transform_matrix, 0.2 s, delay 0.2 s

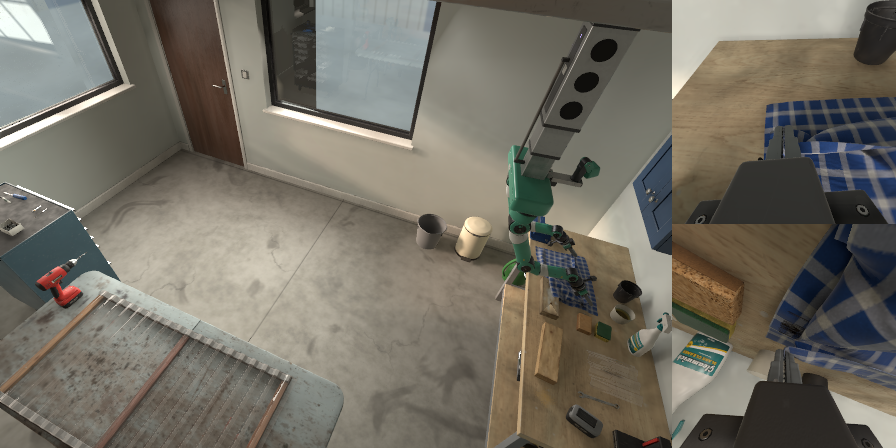R 550 -209 927, 72 -5 -69, -16 96 -24, 2. L 524 164 926, 75 5 -66, 7 -100 0, 2. Base. Camera -524 -1704 2569, -21 68 -70, 95 32 3
right matrix: -0.672 -0.158 0.724 0.550 -0.283 0.958 -0.054 -0.209 -0.684 -0.241 -0.688 0.927; gripper: 0.002
left matrix: 0.659 0.067 0.749 0.524 0.045 -0.998 0.050 0.164 0.751 0.001 -0.660 0.926; gripper: 0.002
base: 0.000 0.000 0.000

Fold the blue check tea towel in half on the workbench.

right matrix: -0.541 -0.104 0.835 0.529 -0.260 0.964 -0.048 -0.214 -0.800 -0.243 -0.549 0.987; gripper: 0.000
left matrix: 0.534 0.014 0.846 0.496 0.012 -1.000 0.009 0.162 0.846 0.005 -0.534 0.981; gripper: 0.005
